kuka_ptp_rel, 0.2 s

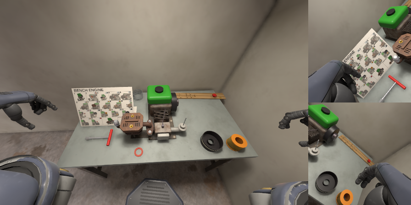R joints 103 73 -39 110 95 -106 -8, 298 -434 411, 0 -1 -100, 98 18 0, 44, tips 15 17 124, 23 76 125, 6 76 125, -10 40 66, -22 39 60. L joints 97 69 -32 110 91 -113 -7, 297 435 413, 0 -1 -100, -99 17 0, 51, tips 15 -6 126, 18 -92 128, 5 -53 108, -12 -55 110, -25 -62 106. Torso joints 602. Base. Head 5 47. Camera 111 6 723, 68 5 -73, 8 -100 0

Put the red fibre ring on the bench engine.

R: GRIP(44.5)
L: GRIP(70.0)
L: SET_thumb({thumb_x 0.9, thumb_y 5.5, thumb_z -1.3})
L: SET_index({index_x -0.9, index_y -3.0, index_z -0.6})
L: SET_middle({middle_x 0.3, middle_y 0.2, middle_z -10.0})
L: SET_ring({ring_x 1.0, ring_y 2.5, ring_z -23.0})
L: SET_little({little_x 0.5, little_y 6.6, little_z -31.0})
